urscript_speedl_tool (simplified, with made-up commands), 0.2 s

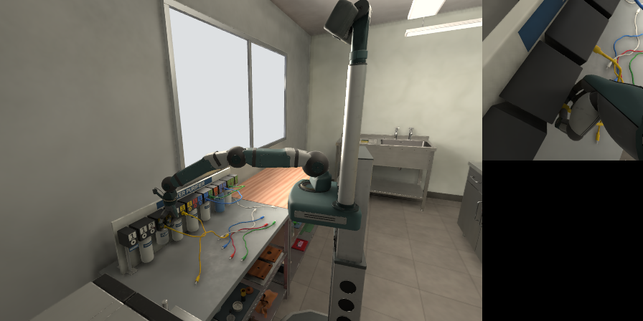R -412 597 1013, -48 76 -44, 46 65 61, 0, tips 14 37 104, 18 58 108, 7 44 63. Base. Camera 768, -1 25 97, 100 4 0

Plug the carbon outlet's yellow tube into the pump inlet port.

speedl(in_tool([-0.019, 0.016, -0.007, 0.00, 0.00, 0.00]), a=5)
rq_move(255)
set_thumb([0.000, 0.000, 0.000])
set_index([0.000, 0.000, 0.000])
set_middle([0.000, 0.000, 0.000])
set_base([0.002, 0.000, 0.00])
